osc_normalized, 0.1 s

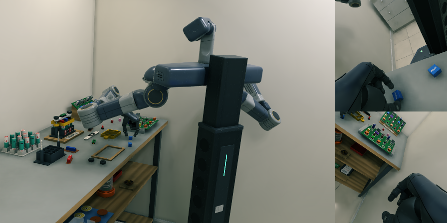R 296 -370 162, 0 0 -100, 82 57 0, 11, tips 14 28 124, 15 66 125, 7 43 74, -10 40 66, -21 39 60. L 375 155 30, 0 0 -100, 53 85 0, 15, tips 15 -25 125, 15 -68 125, 6 -43 74, -10 -40 67, -22 -39 60. Base. Camera -1182 1041 650, 79 -56 -26, -56 -82 9

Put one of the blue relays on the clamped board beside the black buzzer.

[0.000, 0.000, 0.000, 0.000, 0.000, 0.000, 0.76, 0.000, 0.000, 0.000, 0.000, 0.000, 0.000, 0.000, 0.000, 0.000, 0.000, 0.000, 0.000, 0.000, 0.000, 0.000, 0.001, 0.002, -0.017, 0.000, 0.000, 0.000, 0.68, 0.000, 0.000, 0.000, 0.000, 0.000, 0.000, 0.000, 0.000, 0.000, 0.000, 0.000, 0.000, 0.000, 0.000, 0.000, 0.000, 0.000, 0.000]
